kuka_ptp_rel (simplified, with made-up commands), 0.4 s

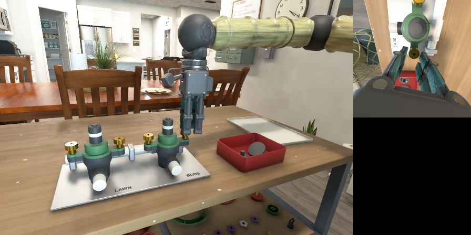R joints 99 21 85 109 97 85 22, 620 106 920, 0 0 -100, 91 -42 0, 31. Torso joints 567. Camera 221 424 1105, 79 -53 -31, -55 -83 4

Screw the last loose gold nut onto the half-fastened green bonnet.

PTP_REL {A1 -1.28, A2 -0.06, A3 1.41, A4 -1.36, A5 -0.74, A6 1.46, A7 -43.50}
SET_torso({t1 -1.0})
